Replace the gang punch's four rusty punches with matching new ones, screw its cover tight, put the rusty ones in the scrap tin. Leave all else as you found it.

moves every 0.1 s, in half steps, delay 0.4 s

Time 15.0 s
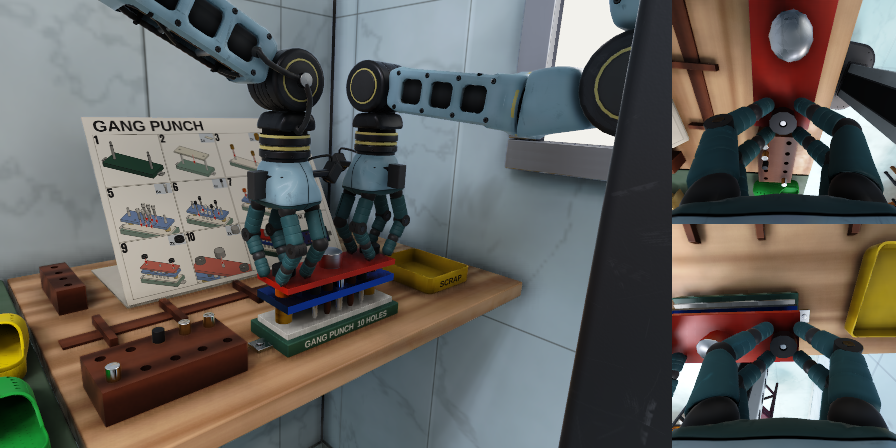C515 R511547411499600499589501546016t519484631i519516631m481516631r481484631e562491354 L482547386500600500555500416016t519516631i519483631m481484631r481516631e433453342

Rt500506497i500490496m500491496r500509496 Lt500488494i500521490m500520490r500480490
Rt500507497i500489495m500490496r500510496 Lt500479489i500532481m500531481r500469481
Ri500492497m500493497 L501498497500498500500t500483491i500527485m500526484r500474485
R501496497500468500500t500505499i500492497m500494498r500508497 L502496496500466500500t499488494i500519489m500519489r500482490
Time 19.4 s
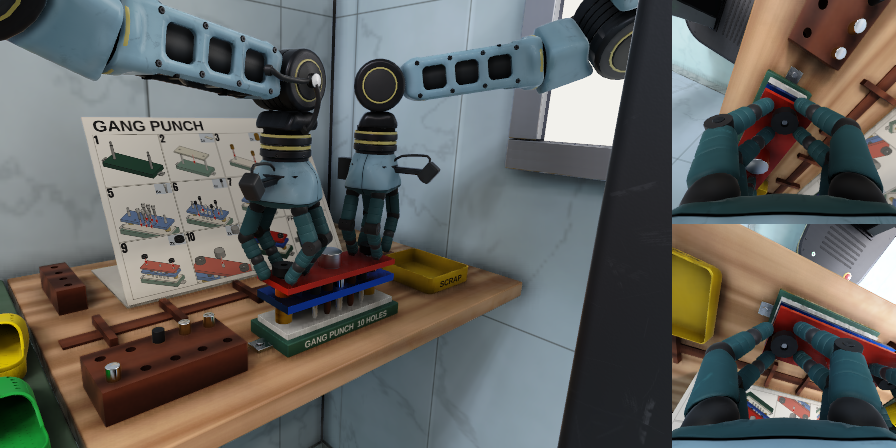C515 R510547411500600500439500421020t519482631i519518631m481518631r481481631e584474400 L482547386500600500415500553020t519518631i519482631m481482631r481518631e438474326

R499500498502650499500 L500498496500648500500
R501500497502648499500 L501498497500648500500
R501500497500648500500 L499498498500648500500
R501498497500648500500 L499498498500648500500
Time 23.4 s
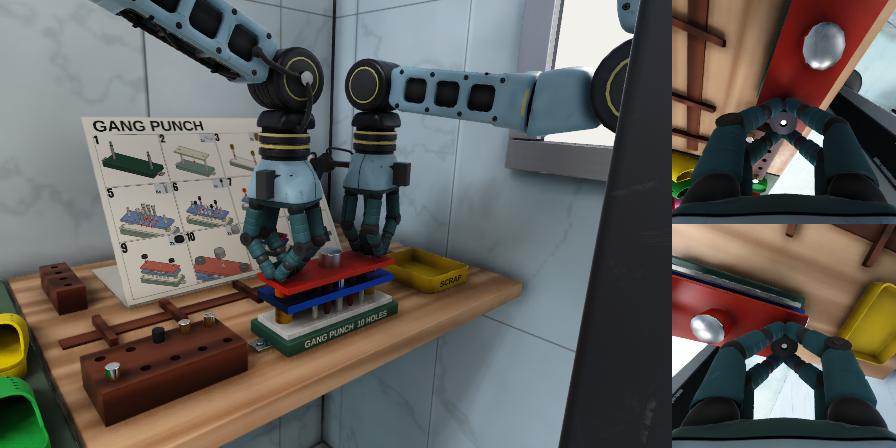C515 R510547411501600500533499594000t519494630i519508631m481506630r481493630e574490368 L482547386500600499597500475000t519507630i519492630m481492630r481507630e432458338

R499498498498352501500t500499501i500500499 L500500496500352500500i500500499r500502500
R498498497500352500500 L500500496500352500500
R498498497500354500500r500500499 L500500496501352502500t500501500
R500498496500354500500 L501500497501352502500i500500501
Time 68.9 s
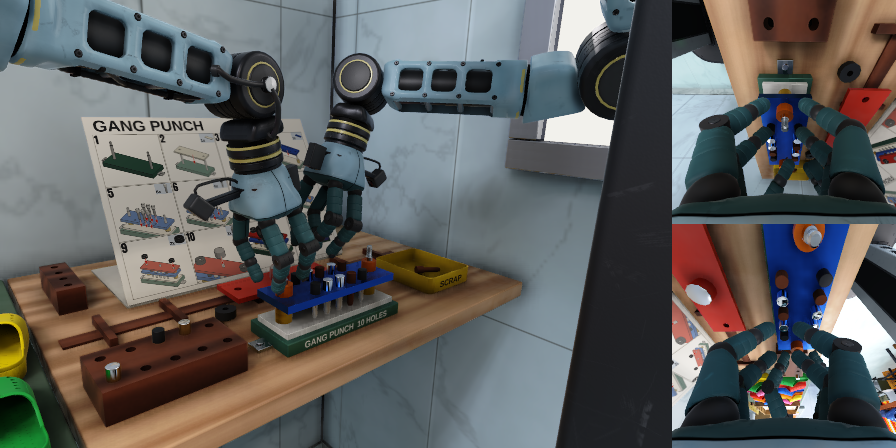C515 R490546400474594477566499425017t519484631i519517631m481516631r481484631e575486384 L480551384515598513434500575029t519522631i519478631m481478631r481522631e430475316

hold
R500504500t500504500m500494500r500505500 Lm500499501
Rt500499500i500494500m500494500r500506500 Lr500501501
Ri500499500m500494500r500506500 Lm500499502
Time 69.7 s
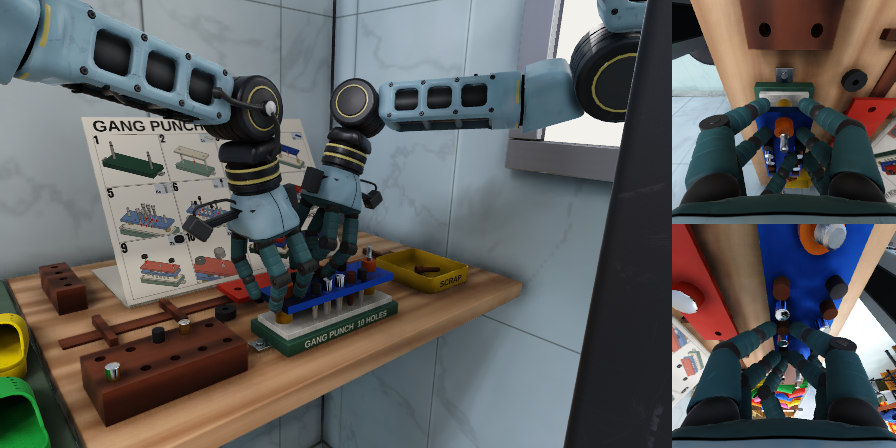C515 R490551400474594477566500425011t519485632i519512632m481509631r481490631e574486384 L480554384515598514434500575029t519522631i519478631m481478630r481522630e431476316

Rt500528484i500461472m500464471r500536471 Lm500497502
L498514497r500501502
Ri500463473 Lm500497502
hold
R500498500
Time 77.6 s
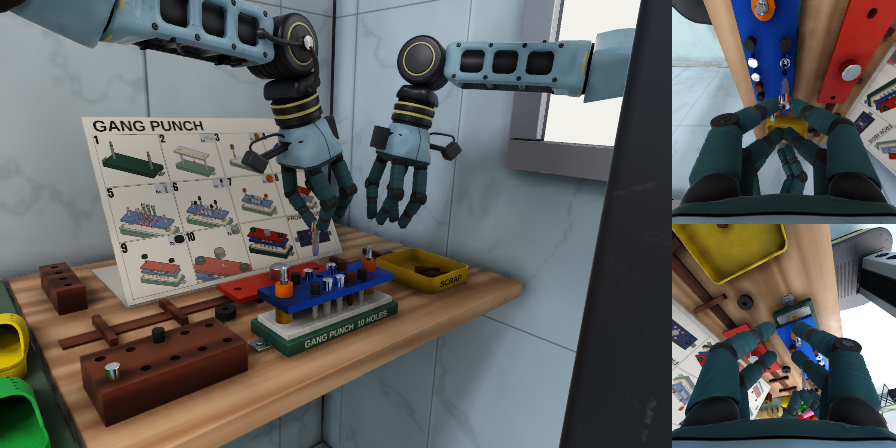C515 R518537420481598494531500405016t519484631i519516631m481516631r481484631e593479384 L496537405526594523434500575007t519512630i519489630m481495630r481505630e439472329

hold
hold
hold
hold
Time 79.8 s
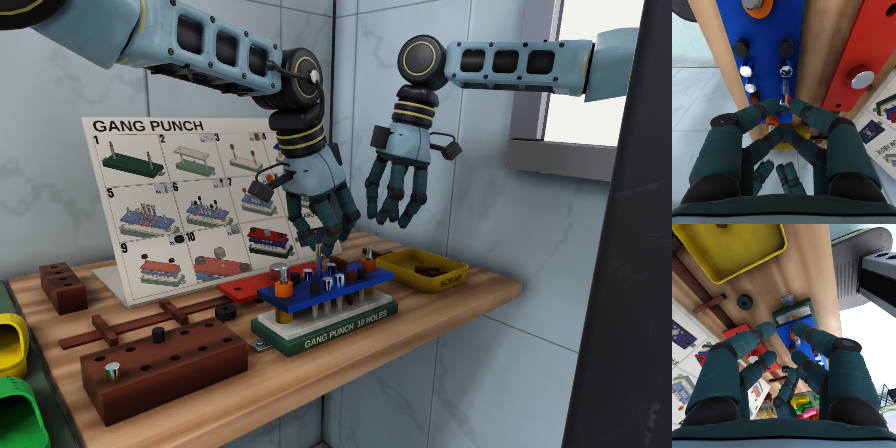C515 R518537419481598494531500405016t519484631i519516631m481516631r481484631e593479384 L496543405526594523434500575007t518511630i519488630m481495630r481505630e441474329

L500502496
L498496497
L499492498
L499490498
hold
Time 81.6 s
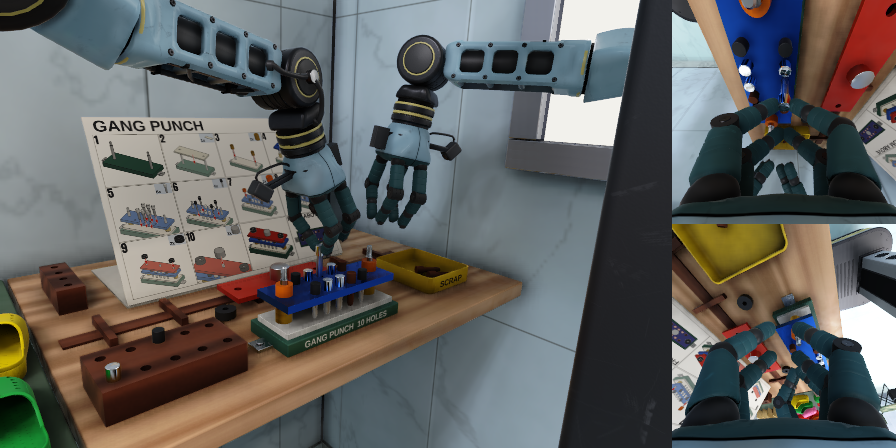C515 R517537419481598494531500405016t519484631i519516631m481516631r481484631e593479384 L496544405526594523434500575007t519512630i519488630m481495630r481505630e442474329

L501514497t500477487i500536475m500533475r500467475
L501524497t500476487i500537474m500534474r500466474
L498530497t500476486r500466473
L498530497i500536473
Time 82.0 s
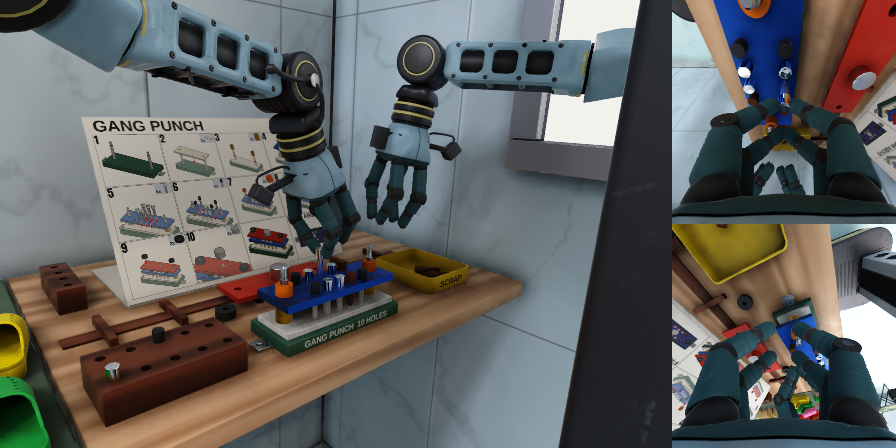C515 R517537419481598494531500405016t519484631i519516631m481516631r481484631e593479384 L496544405526594523434500575007t519512630i519489630m481495630r481505630e442474329

L498526497t500481491i500529482m500527482r500473482
L501518497t500494497i500511495m500510495r500490495
L501512497t500501500i500499500m500499500r500501500
Lt500503500i500497500m500497500r500503500
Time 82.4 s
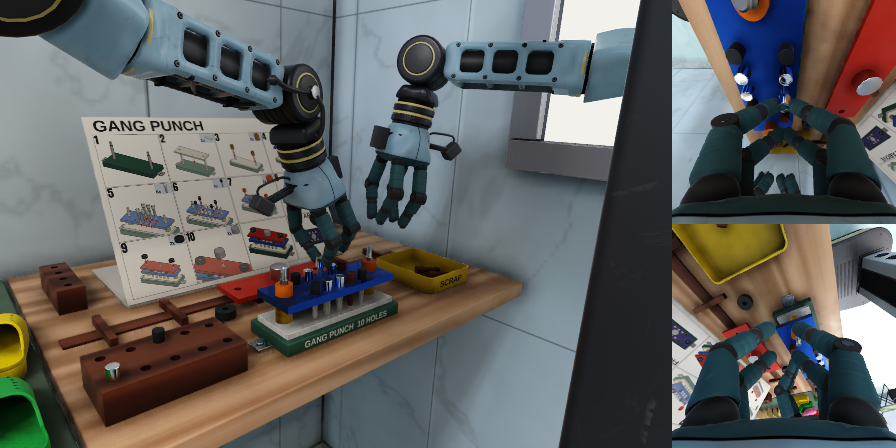C515 R518537419481598494531500405016t519484631i519516631m481516631r481484631e593479384 L496549405526594523434500575006t519511630i519489630m481495630r481504630e444475329

R499498494 L498500497t500503500i500497500m500497500r500503500
R492500486499494503500 L498486497i500497500
R482500473499488505500 L498470497t500505500i500493501m500492500r500508500
R466502450496476509500 L494446490498500501500t500507501i500493501m500489501r500512501
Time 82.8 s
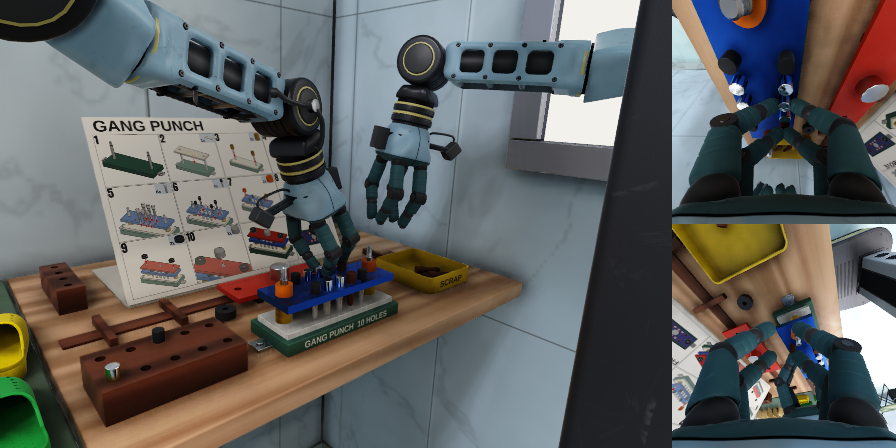C515 R517537419481598494531500405016t519484631i519516631m481516631r481484631e593479384 L496551405526594523434500575010t519514630i519488630m481493630r481507630e445475329

R451502429495466512500 L486436476497500502500t500505501i500494501m500489501r500511501
R440504413493458516500 L464450447494500506500r500508501
R437508407491456517500e472518488 L447476422492500510500m500496500
R440524413490458515500 L441510412490500511500
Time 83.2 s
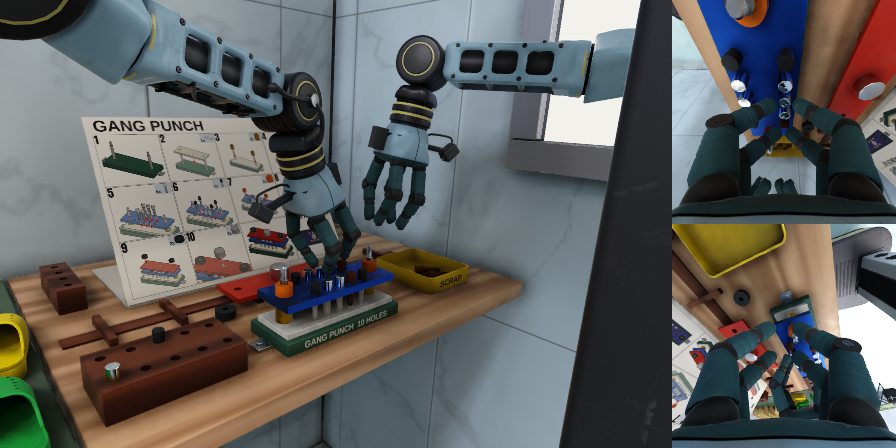C515 R515537416479598492537500407016t519484631i519516631m481516631r481484631e593480383 L496547405526594523434500575020t519519630i519482630m481486630r481513630e443475329

R448542424491464512500 L448536419490500511500i500499500
R465554448495476507500 L466548446m500499500r500501500
R483556471 L483548471
R496550489499496503500 L494542490
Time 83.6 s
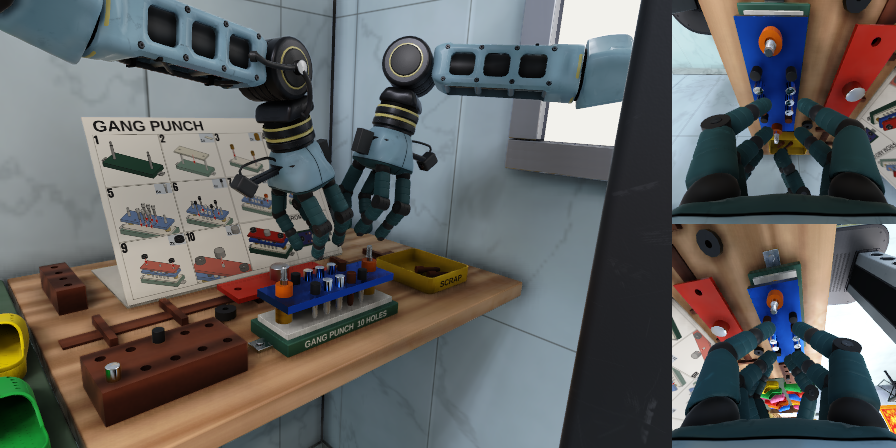C515 R505539402474595482558500418016t519484631i519516631m481516631r481484631e589482382 L489542395522595520434500575026t519521631i519479631m481479631r481521631e434474322

R500542496 L500532496
R502526499 L501520497
Rt499505500i500495500m500495500r500506500
R500504500
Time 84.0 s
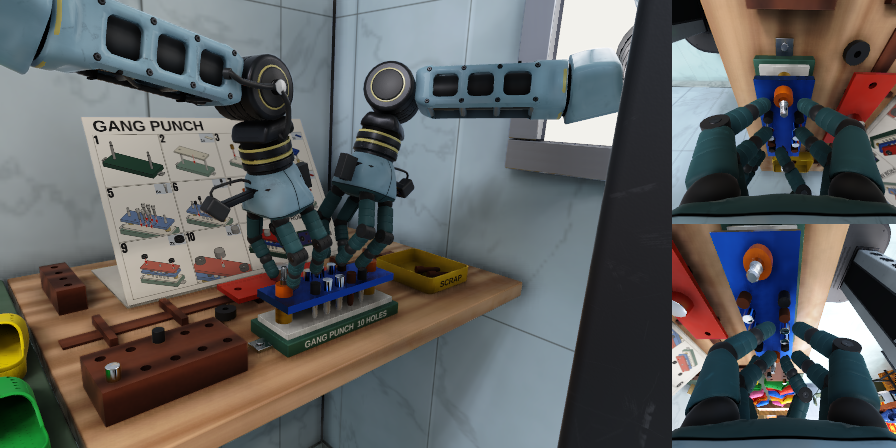C515 R501548396474594477566500425016t519484631i519516631m481516631r481484631e586484380 L484550388519597517434500575027t519521631i519479631m481479631r481521631e432475318

Ri500495500r500506500 Lm500498501r500502501
Rt500499500i500499500m500495500r500506500 Lm500498502
Rm500495500r500506499 Lm500498502
Rm500495500r500506499
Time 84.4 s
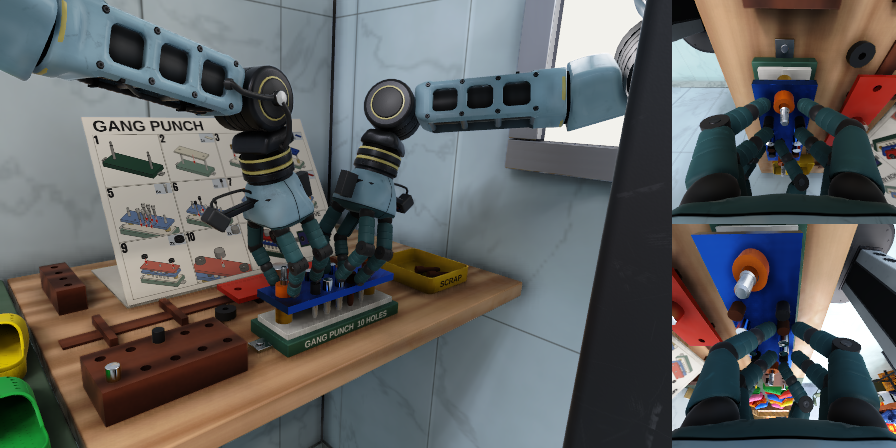C515 R501551395473593477566500425013t519486631i519515631m481515631r481486632e585484380 L485551388520596518434500575027t519521631i519479631m481480630r481521630e432475318

Rm500495500 Lm500497502r500502502
Rt500504499i500491497m500494497r500507497 Lr500502502
Rt500515494i500476488m500479488r500521488 Lm500496502r500503502
Rt500524487i500464476m500467475r500533475
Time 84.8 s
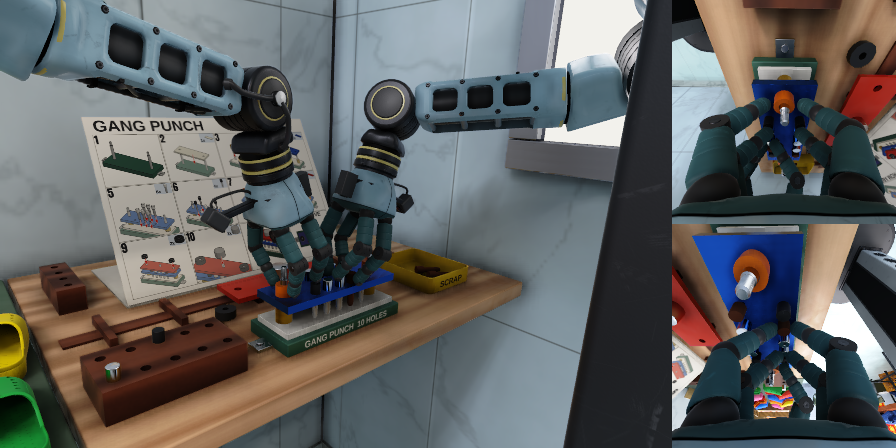C515 R501551396473594477566501425011t518486631i519514632m481508631r481493631e585485380 L485551388520596518434500575027t519521631i519479631m481480630r481521630e432475318

Rt500526485i500461472m500465472r500536471 Lm500496502
Lm500495502
Rt500519490i500467479m500471480r500529479 Lr500504502
Rt500513494i500475486m500479487r500522486
Rt500510496i500480490m500484491r500517490
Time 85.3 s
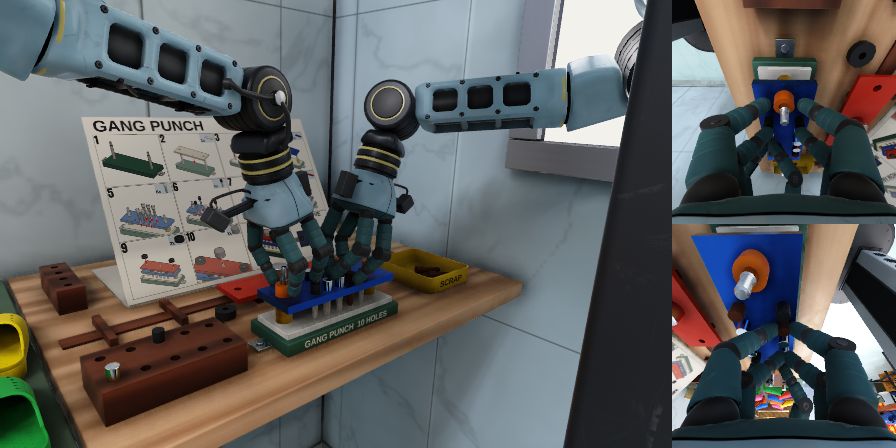C515 R501551395473594477566500425007t518489630i519512631m481505630r481496630e585485380 L485550388520596518434500575027t519521631i519479631m481480631r481520631e432475318

R498502501 Lm500494502
Rm500483491 L498514497r500505502
hold
Rt501513494i500475487m500479488r500521487
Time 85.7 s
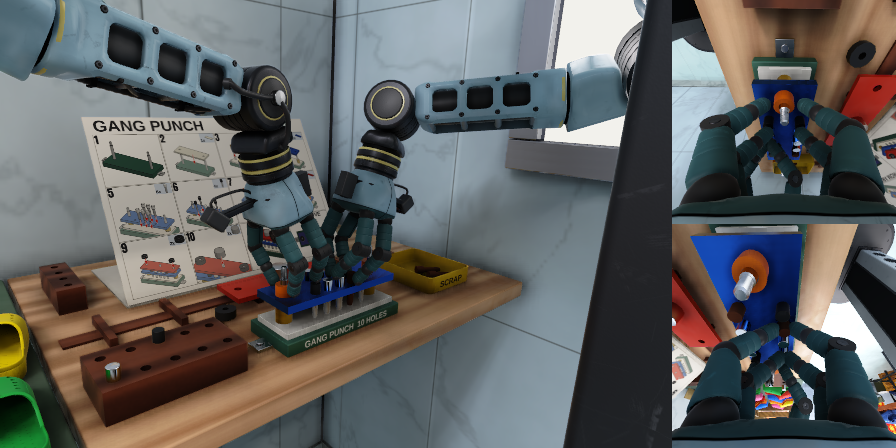C515 R501551395473594477566500425007t518489630i519512631m481506630r481496630e585485380 L485550388520596518434500575027t519521631i519479631m481480631r481520631e432475318

Rt501516493i500472484m500475485r500525484 Lm500493502
Rt500518491i500468481m500472482r500528481 Lr500506502
Rt500521489i500465477m500469478r500531477
R498498501t500524486i500461471m500465472r500535471 Lm500493503
R498492501 Lm500492503
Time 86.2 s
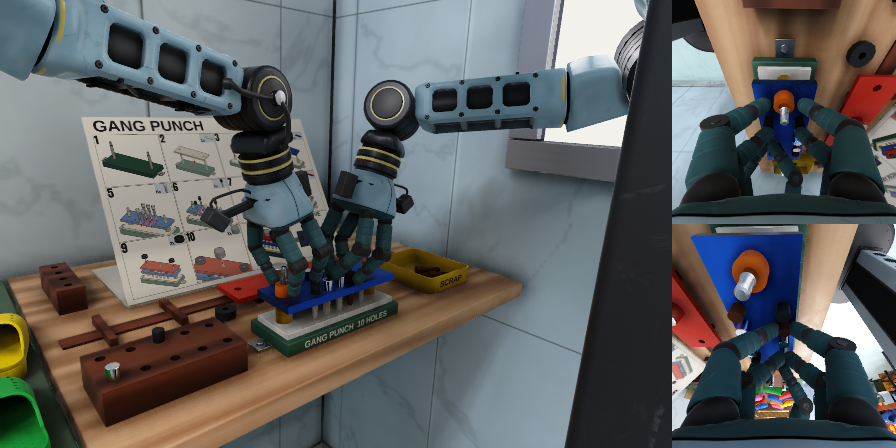C515 R501551396473594477566500425007t518489630i519512631m481506630r481496630e585485380 L485550388520596518434500575027t519521631i519479631m481480631r481520631e432475318

R498484501r500535472
R498476501t500521489i500464475m500468476r500532476 Lr500507502
R500466500t500523487i500461472m500465473r500535472
R500456500e505496501 Lm500491502
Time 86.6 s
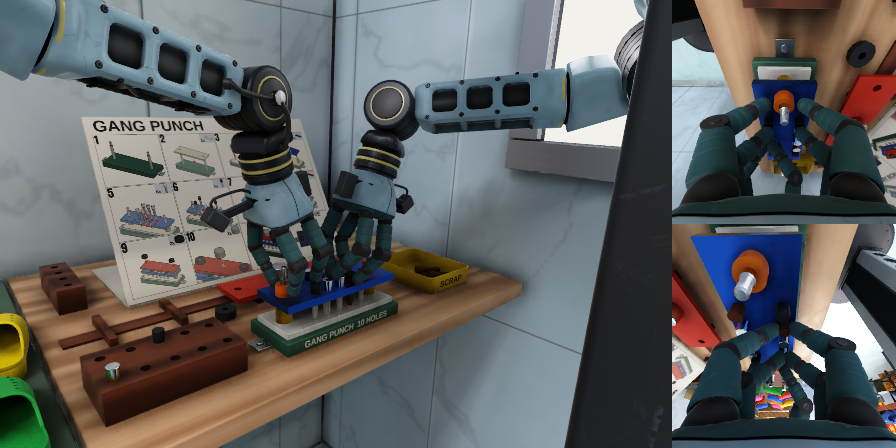C515 R501551396473594477566500425006t518489629i519512631m481506630r481496630e585485380 L485550388520596518434500575027t519521631i519479631m481480631r481521631e432475318

R501442502
R500436500
R505430509502502499500 L498508497r500508502
R517424525504504495500 L498494497
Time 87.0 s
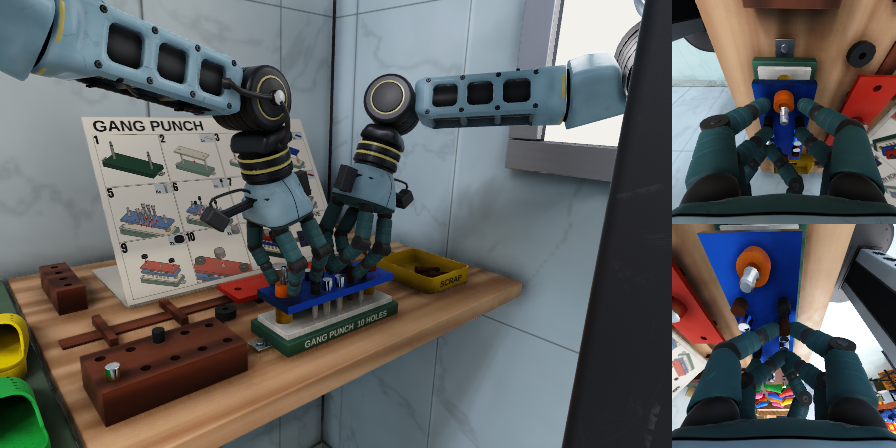C515 R501548396473593477566500425006t519489629i519511631m481506630r481496630e586484381 L485550388521596518434500575027t519521631i519479631m481480631r481521631e432475318

R535442549507510491500e519484521 L496472493t500498499i500504499m500501500r500498500
R553462575509516488500e523480524 L492444491t500489496i500517494m500519494r500481494
R566484593512522484500e525478523 L477434472502500499500t500479491i500531485m500536483r500465483
R574496603512524481500e522476526 L452448445t500474487i500537477m500541475r500460475
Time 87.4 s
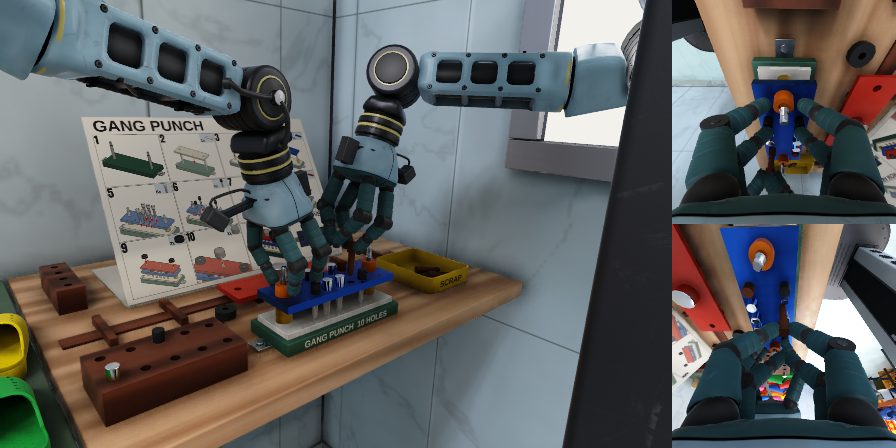C515 R501538397473594478565501424006t519489629i519511631m481506630r481496630e588482383 L485550388520596518434500575027t519521631i519479631m481478631r481521631e432475318

R576500606512524481500e518476527 L428472420504500495500t500504503i500497503m500498502r500502502
R575502609511524480500 L412490405504500495500t500509506i500486507m500488506r500512506
R575502609511524480500 L406498399503500494500t500509505i500485507r500513506
R575502609513526479500 L406502399503502494500i500489504m500491503r500509503e437450388
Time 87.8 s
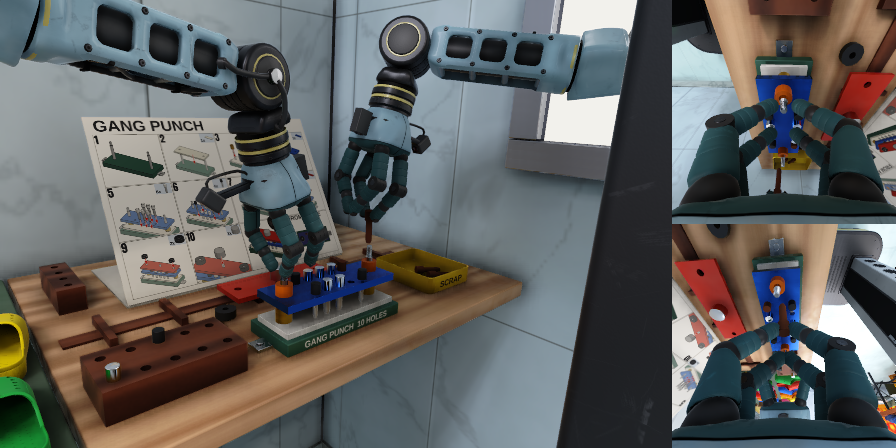C515 R510532409478596484558500419006t519489629i519511631m481506630r481496630e592479386 L482543386520596518434500575000t519508626i519496624m481494626r481505626e426473314

R575508609511526480500 L406502399503502494500m500496501e445442391
R574520607511524480500 L407504401504500495500i500498500e454436393
R563544593508520482500 L413518407504500495500i500500501
R547574568507516484500 L425542419504500495500i500501500
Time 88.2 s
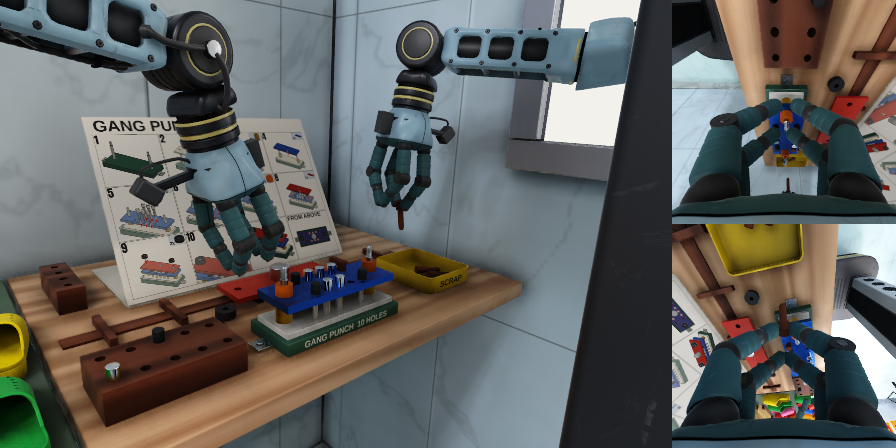C515 R522532427487599493546500411006t519489629i519511631m481506630r481496630e594475391 L469540372522595520434500575014t519516631i519486630m481485631r481515631e415467296

R528588539 L444558440t500499500
R515580517 L467560464
R506556506 L485544483
R502532499i501461471
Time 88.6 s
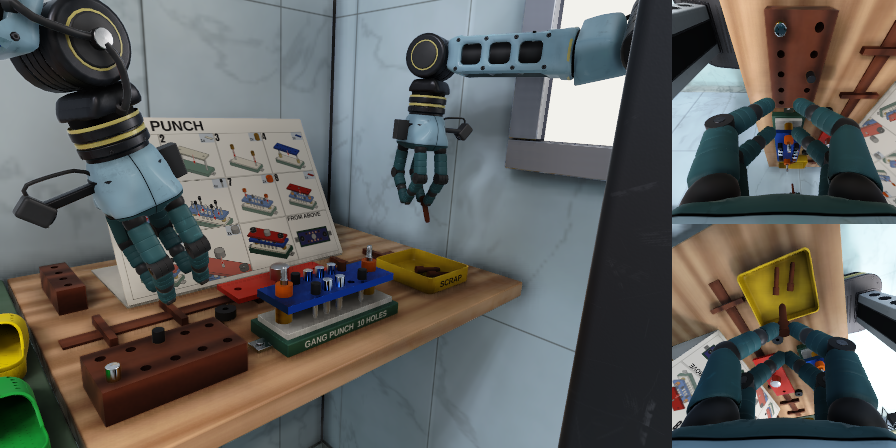C515 R534536445497600498534499406006t519489629i519511631m481506630r481496630e592474395 L454542356525594522434500575018t519517631i519483631m481483631r481517631e409458280

L501510497
Rt500518491i501467478m500471480r500529479
Rt500513495i501474486m500479488r500522487
Rt500509497i501479490m500483491r500517491
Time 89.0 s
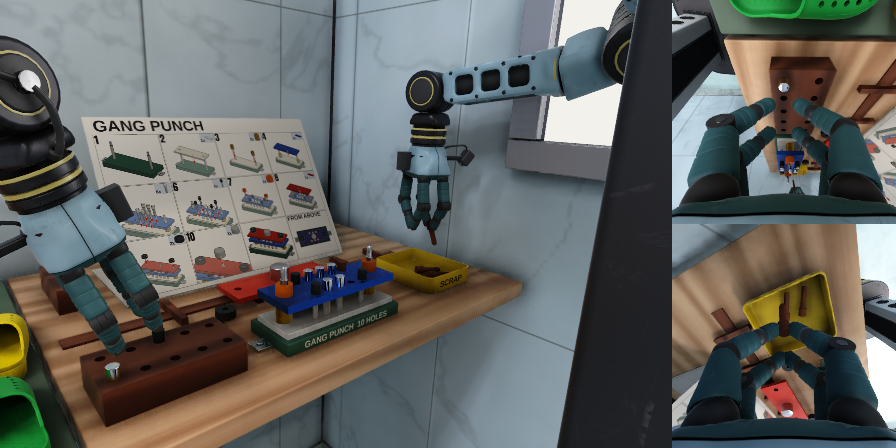C515 R536548448500600499532499405006t519489629i519511631m481506630r481496630e589476395 L448551351527594523434500575017t519516631i519484631m481483631r481517631e409458278

Ri501479490
Rt500511496i501480490
R501498497 L503500501
hold
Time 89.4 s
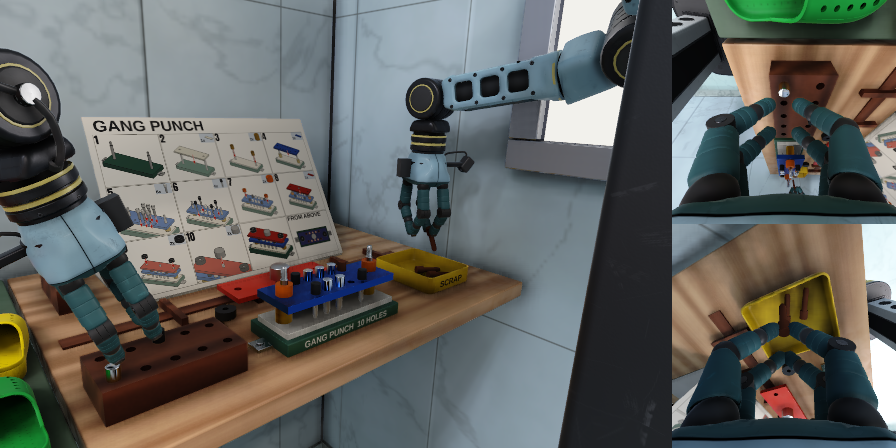C515 R536549448500600500532500405006t519489630i519511631m481506630r481496630e588476395 L448551350526594523434500575017t519516631i519484631m481483631r481517631e409459278

hold
hold
hold
R502514499t500510496i501482491m500485492r500516492 L502506499
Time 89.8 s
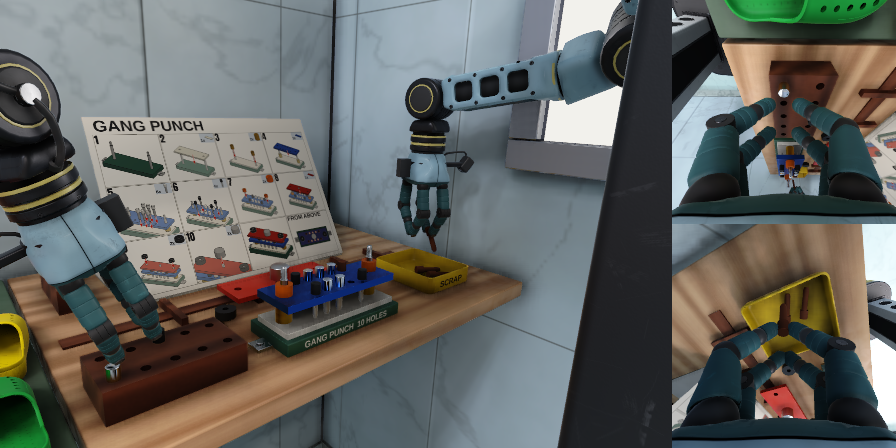C515 R536549448500600500532500405007t519488631i519511631m481506630r481495630e589476395 L448552351526594523434500575017t519516631i519484631m481483631r481517631e410459278

R502530499t500509496i501484492m500486493r500514492 L502514499
R502548499t500508497i501485493m500487494r500513493 L502522499
R501556497i501486493m500488494 L501526497
R491552493t500510496i501483492m500486493r500515492 L501526497
R481542491t500511496i501481491m500484492r500517491 L501524497
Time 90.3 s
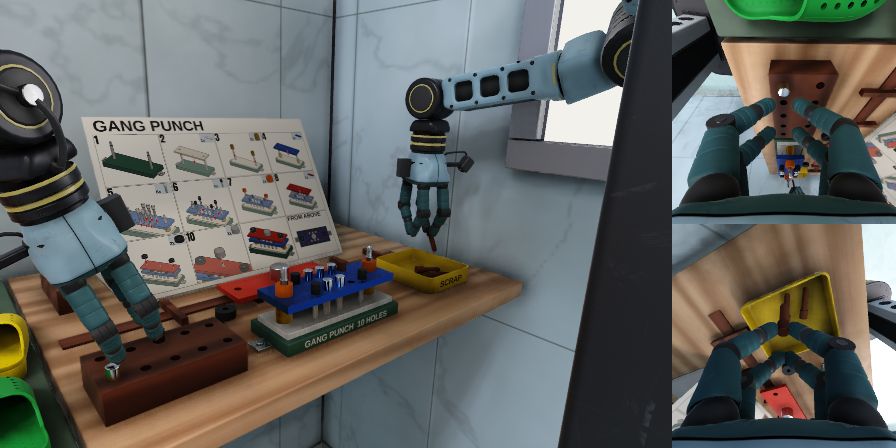C515 R536550448500600500532500405007t519488631i519511631m481506630r481495630e588476395 L448552351526594523434500575017t519516631i519484631m481483631r481517631e410459279

R472532488t500512495i502479489m500481490r500519489
R475528489t500510496i501483492m500485492r500515492 Lt500495500i500505500m500505500r500496500
R483522491t500503499i500494498m500495498r500505498
R491514496t500499500i500502500m500501500r500499500 Lt500495500i500501500m500505500r500496500
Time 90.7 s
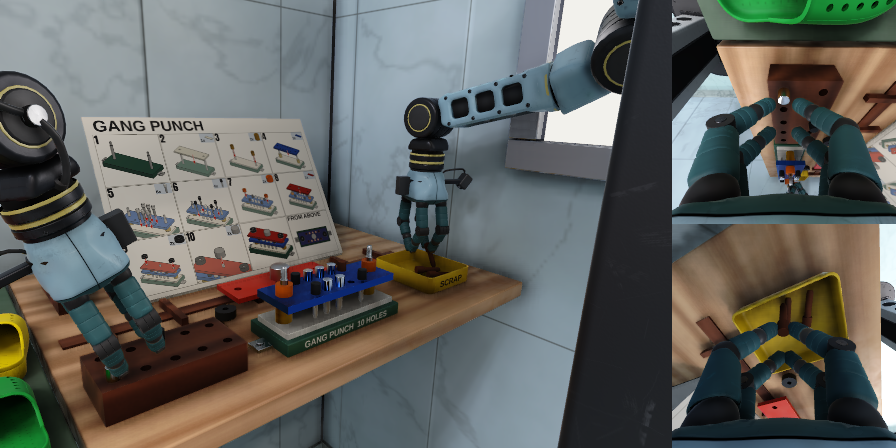C515 R536559448500600500532500405007t519487631i519511631m481506630r481495630e584478395 L448556351527594523434500575017t519516631i519484631m481483631r481517631e411461280

Rt500497500i500504500m500503500r500497500 Lt500497500m500505500r500496500
Rt500496500i500505500m500504500r500495500 Lt500500499i500500499m500505500r500496500
Rt500496500 Lm500505500r500496500
Rt500499500m500507500r500492500 Lt500501500m500505500r500496500
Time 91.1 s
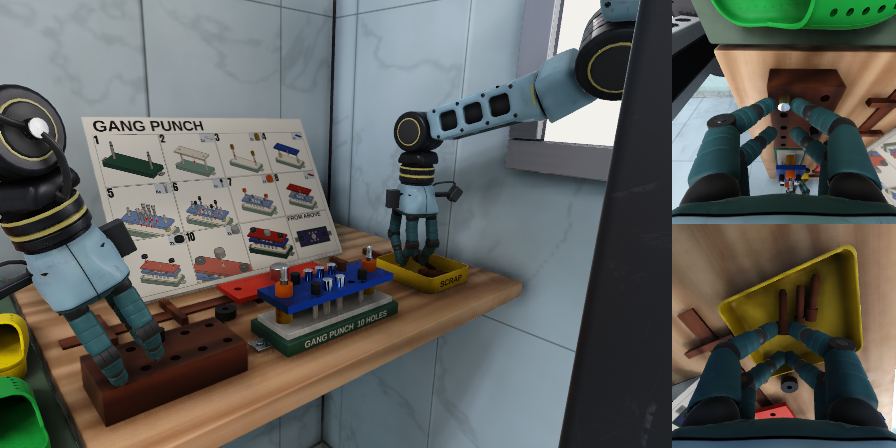C515 R532563447500600500532500405008t519487631i519511631m481507631r481495631e580480395 L448557351526594523434500575012t518513631i519484632m481487631r481514631e411462280

Rr500493500 L502500499m500505500r500496500
Rr500494500 Lr500496500
Li500501500m500502499r500499500
Lt500494497i500511496m500510494r500490495
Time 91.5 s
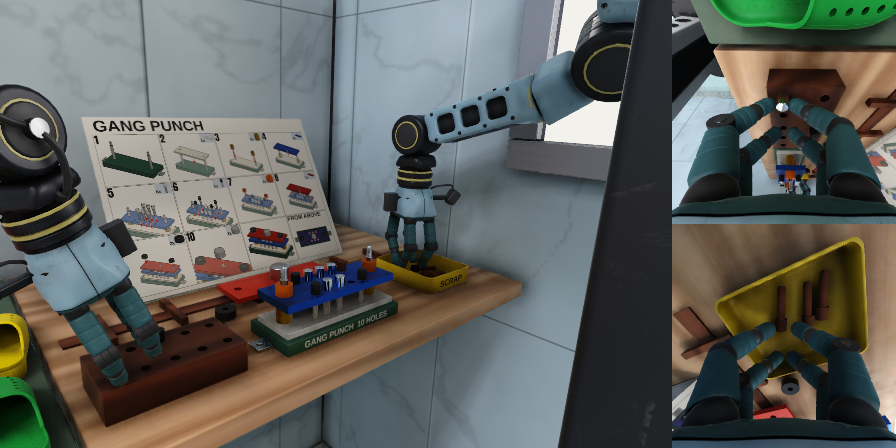C515 R531564447500600500532500405017t519483631i519516631m481511631r481490631e580480395 L448557351526594523434500575013t518512631i519484631m481492631r481510631e411462280

Lt500493497i500512496m500512494r500489494
Rm500501500 Lt500495498i500508497m500508496r500493496
L502492499t500495498i500508497m500509496r500492496
L502478499t500494498i500509497m500510495r500490496
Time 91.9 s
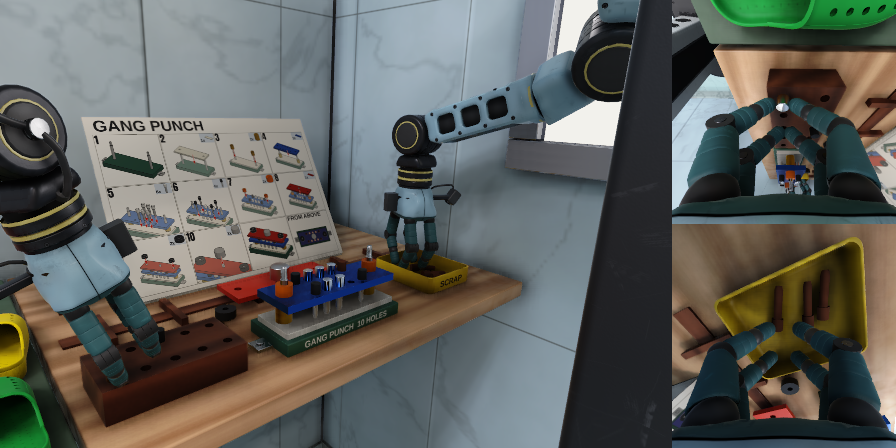C515 R532564447500600500532500405017t519484631i519517631m481516631r481484631e580480395 L448557351526594523434500575013t518512631i519484631m481494631r481508631e411462280

R502490499 L502462499i500510497m500511495
R501474497e507500496 L501448497r500489495
R501450497 L501436497i500510496
R502428499 L501426497
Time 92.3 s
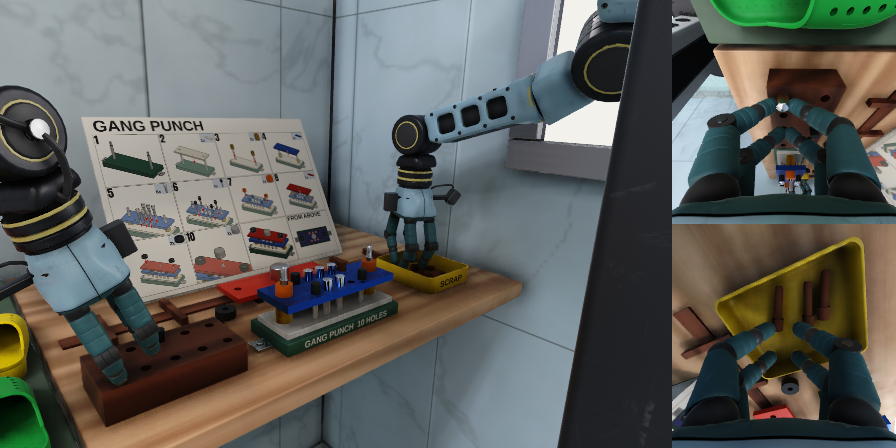C515 R531564447500600500532500405017t519484631i519517631m481516631r481484631e580480395 L449557351526594523434500575009t518511630i519486630m481495630r481507630e411461280

R498406492 L506414503t500492497i500512495m500513494r500487494
R492388482498500504500 L520400514t500490496i500515494m500516492r500484492e482466497
R478392455496500509500 L541408534t500488495i500517492m500518490r500482490
R463418422493500516500 L569434555t500488494i500519491m500519488r500481489
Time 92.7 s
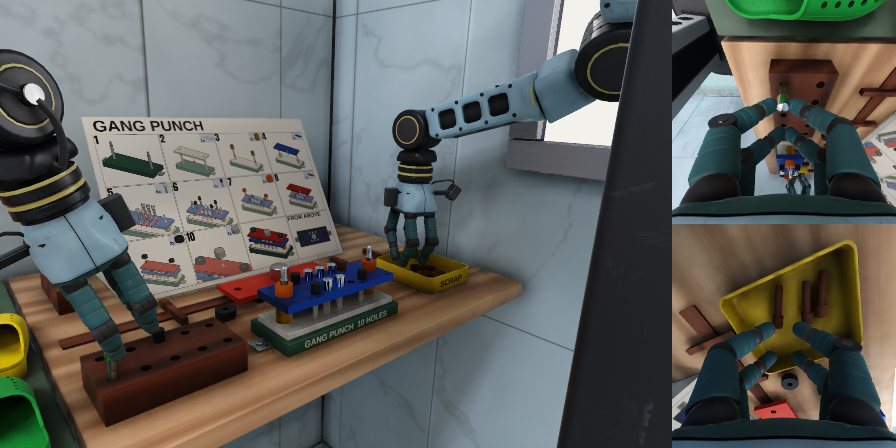C515 R531559447500600500532500405017t519484631i519517631m481517631r481484631e582479394 L448549351526594523434500575009t518511630i519486630m481496631r481507631e409457277

R450448395492500521500e531508459 L590464575t500487494i500520490m500520488r500479488
R442472381491500524500e523516447 L603484586t500486494i500522490m500521487r500478488
R446484388492500521500e515518450 L605494589t500486493i500523488m500522486r500477486
R456490410492500518500 L608498590t500487494i500521490m500521488r500479488
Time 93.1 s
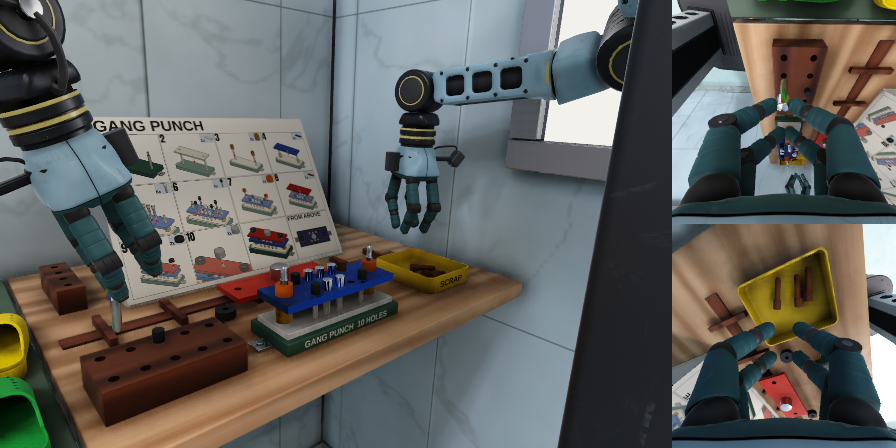C515 R529543443497600500531501405017t519484631i519517631m481517631r481484631e590476393 L452534354526594523434500575008t518510630i519486630m481496631r481507630e407454279

R471494438494500513500 L608498590t500486493i500523488m500523486r500477486
L608498590
R494500485 L607498588e572534611
L607498588
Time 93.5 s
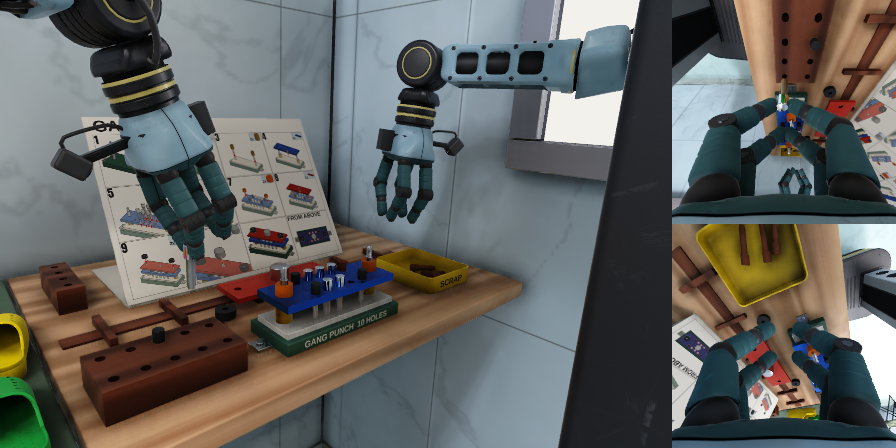C515 R520537425485599496531501405017t519484631i519517631m481517631r481484631e593479385 L468531368526594523434500575007t518510630i519487630m481496630r481507630e413465296

L607498588
L607498588
R501498497 L594512577
L575534561
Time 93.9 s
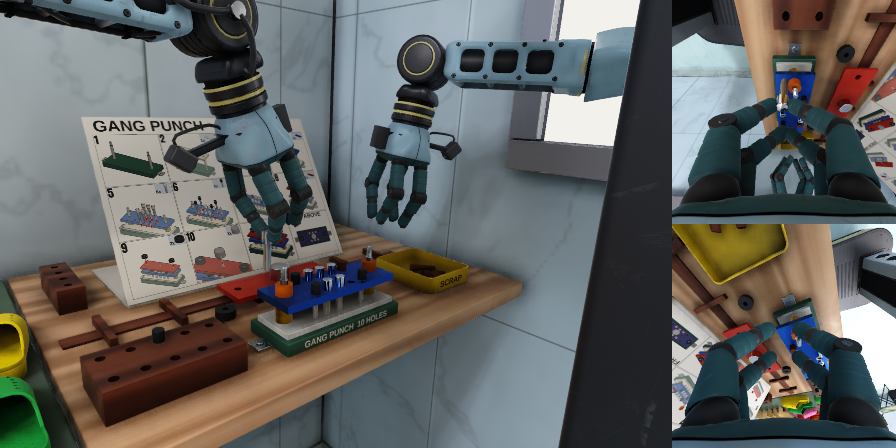C515 R517537419481598494531500405017t519484631i519517631m481517631r481484631e594479384 L486531383526594522434501575007t518510630i519487630m481496630r481507630e424471314

L547550537
L523556516
L506544503
L499528498
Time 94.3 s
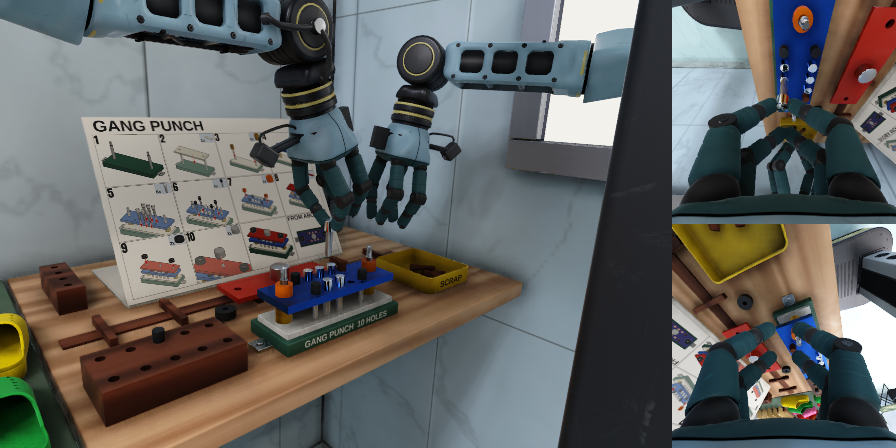C515 R517537420481598494531500405017t519484631i519517631m481517631r481484631e594479384 L502532397526594522434501575007t518510630i519487630m481496630r481507630e439473328

hold
Lt500491496i500517492m500516491r500483491
Lt500495498i500510496m500510495r500490495
hold
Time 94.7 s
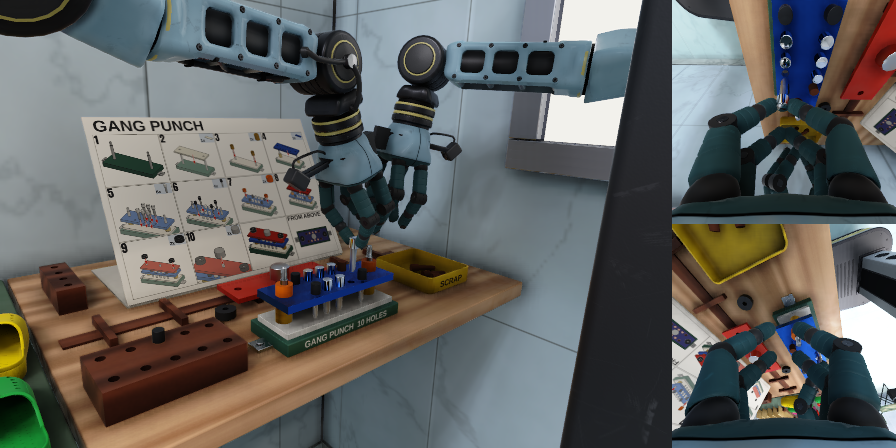C515 R518537419481598494531500405017t519484631i519517631m481517631r481484631e594479384 L507540401526594523434500575007t518510630i519487630m481496630r481507630e445475330

hold
Lr500489495
L498498497
R498498497
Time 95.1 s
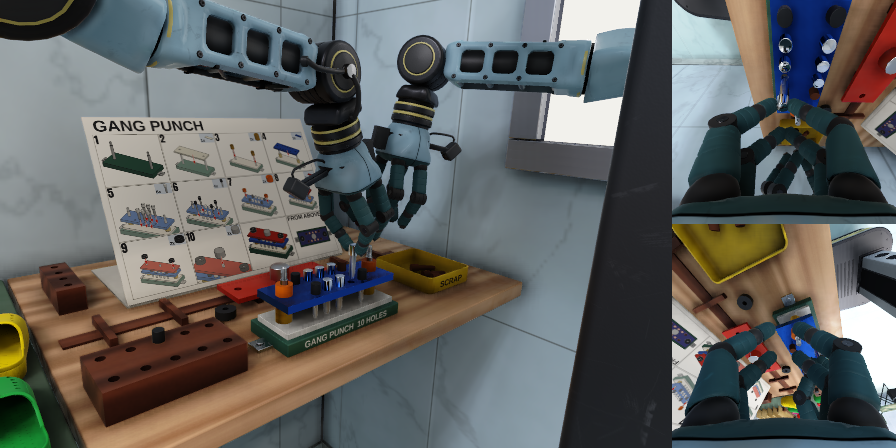C515 R518537419481598493531500405017t519484631i519517631m481517631r481484631e594479384 L507541401526594523434500575008t518511630i519486630m481496630r481507630e445475330

L498498497
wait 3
L500504496
L499510498
L499514498
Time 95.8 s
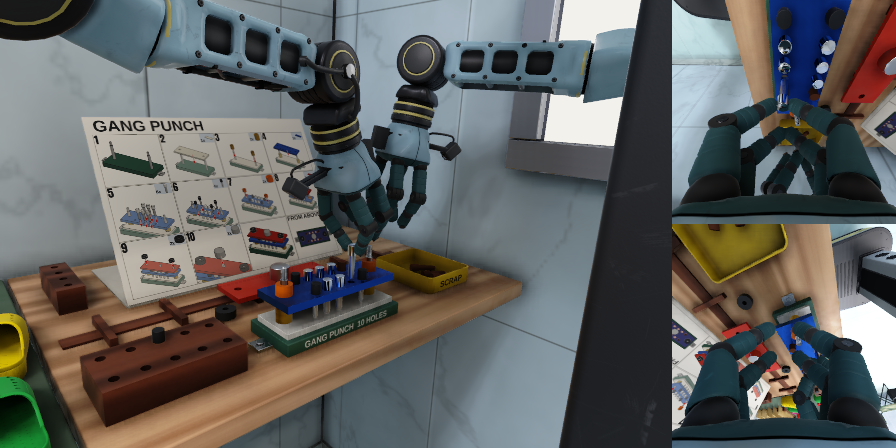C515 R517537419481598493531500405017t519484631i519517631m481517631r481484631e593480384 L506541401526594523434500575008t518511630i519486630m481496630r481507630e444475329

L499514498
L501510497
L500506496
hold
hold
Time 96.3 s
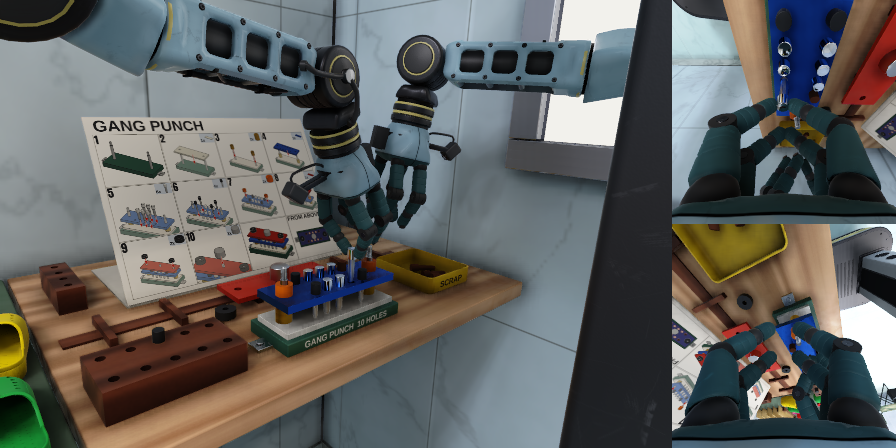C515 R517537419481598493531500405017t519484631i519517631m481517631r481484631e593480384 L506543401526594523434500575008t518511630i519486630m481496630r481507630e445475329

hold
L499506498t500492497i500513495m500513493r500487494
L499514498t500489496i500517493m500517491r500482491
L501524497i500518492m500518490
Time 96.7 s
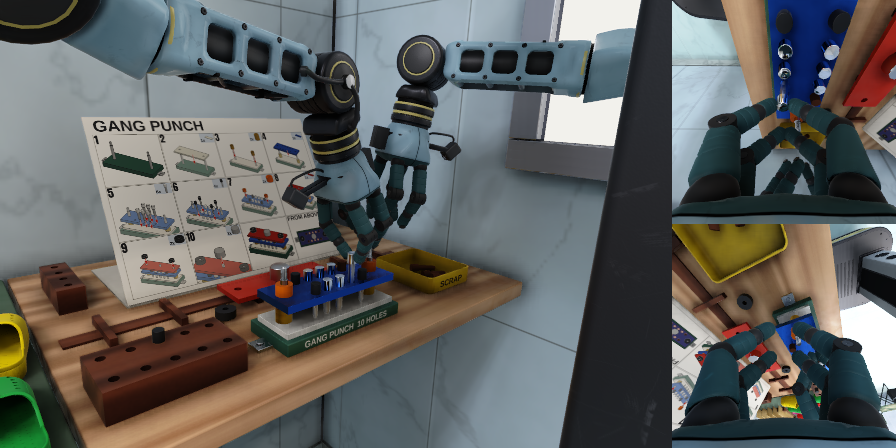C515 R517537419481598493531500405017t519484631i519517631m481517631r481484631e593480384 L506544401526594523434500575008t518511630i519486630m481496630r481507630e445475329

L501530497
L501530497t500489495
L499526498t500492496i500514494m500514493r500486493
L499518498t500497499i500505498m500505498r500495498
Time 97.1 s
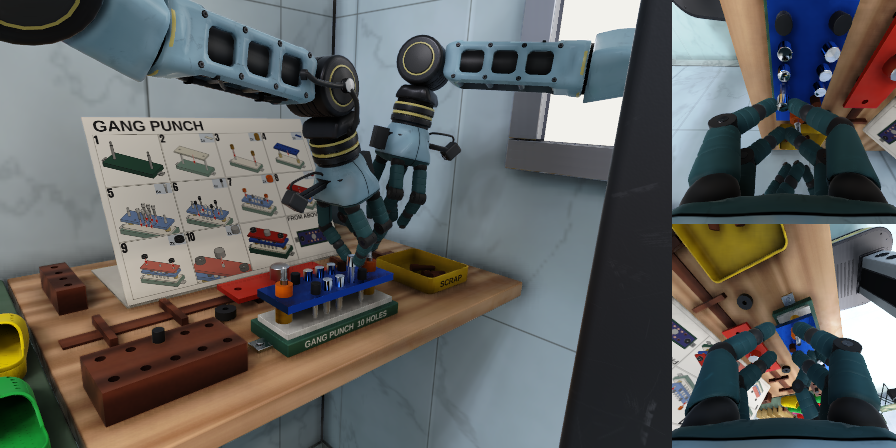C515 R517537419481598493531500405017t519484631i519517631m481517631r481484631e593480384 L506546401526594523434500575008t518510630i519487630m481496630r481507630e446476329

L500510496t500501500i500499500m500499500r500501500
L500504496t500503500i500497500m500497500r500503500
L500498496t500505500i500495500m500495500r500505500
L499486498i500496500
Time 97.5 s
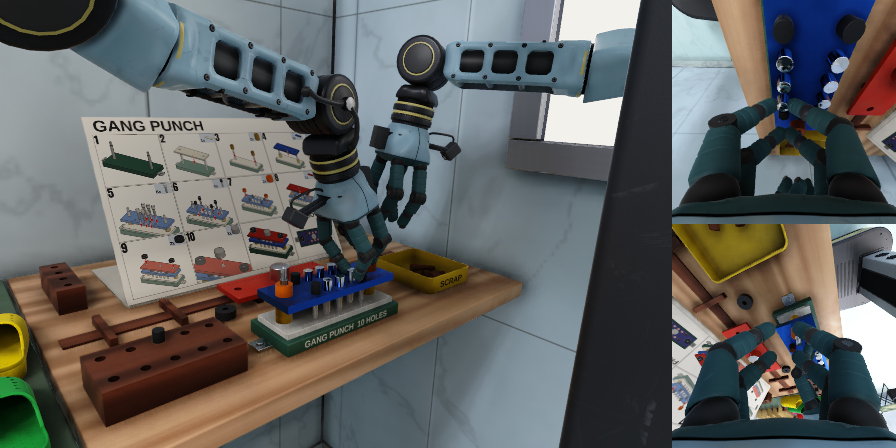C515 R517537419481598493531500405017t519484631i519517631m481517631r481484631e593480384 L506551401526594523434500575008t518511630i519486630m481496631r481507630e448477329

R498500497 L496466498t500506500i500495500m500492500r500508500
R490500492501494502500 L485446490t500506500i500496500m500488500r500509500
R479500484500488504500 L466436478498500504500i500498500m500489500r500508500
R461500472498476508500 L435452459494500506500t500503501m500492500
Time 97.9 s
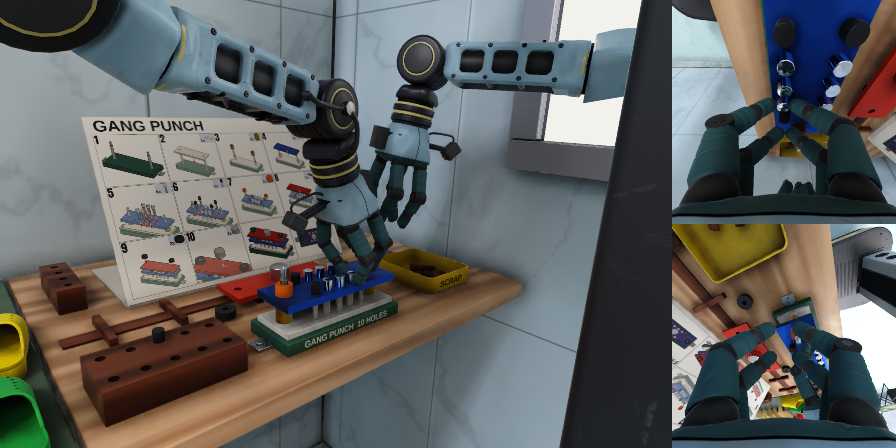C515 R517537419481598493531500405017t519484631i519517631m481517631r481484631e593480384 L506551400526594523434500575017t518515630i519482631m481492631r481511631e448477329

R443502462494466513500 L408476445492500510500r500503500
R431504453492458514500 L394508437490500511500i500499500
R425508451491456517500e451516508 L398530441490500511500
R429524454490458515500 L429544458
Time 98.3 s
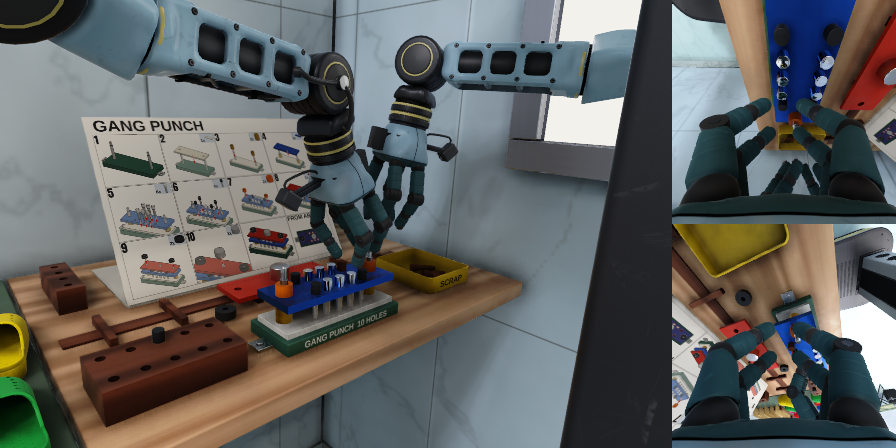C515 R515537418480598492537500407017t519484631i519517631m481517631r481484631e592480384 L502542398525594522434500575026t518521630i519479631m481481631r481520631e441475327

R439542459492464514500 L463550476
R461554472493476509500 L487546489
R480556486 L498538497
R494550494 L501524497
